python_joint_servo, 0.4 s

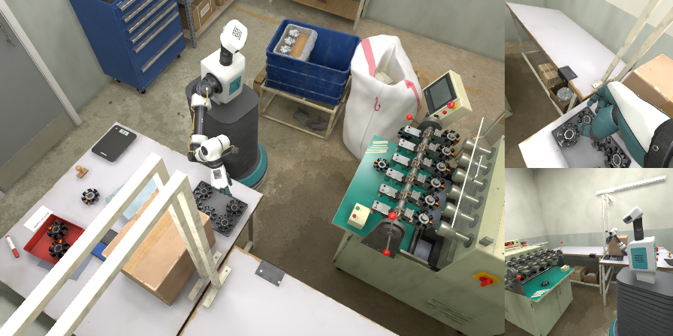R joints 57 44 102 31 -110 49, 553 -469 1046, 22 22 -95, 72 -70 0, 25, tips 15 19 124, 15 75 126, 6 43 75, -10 40 66, -22 39 59. Torso joints 222. Base. Camera 1167 -946 2469, -37 38 -85, 71 70 0
arm.servo_j([1.001, 0.762, 1.789, 0.536, -1.927, 0.859])
arm.gripper.move(0.025)
arm.move_thumb(0.015, 0.019, 0.124)
arm.move_index(0.015, 0.075, 0.126)
arm.move_middle(0.006, 0.043, 0.075)
arm.move_ring(-0.010, 0.040, 0.066)
arm.move_little(-0.022, 0.039, 0.059)
torso.move(0.222)
base.move(0.000, 0.000, 0.000)

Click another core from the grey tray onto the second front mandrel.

arm.servo_j([0.970, 0.797, 1.798, 0.601, -1.891, 0.855])
arm.move_ring(-0.010, 0.041, 0.066)
arm.move_little(-0.021, 0.038, 0.060)
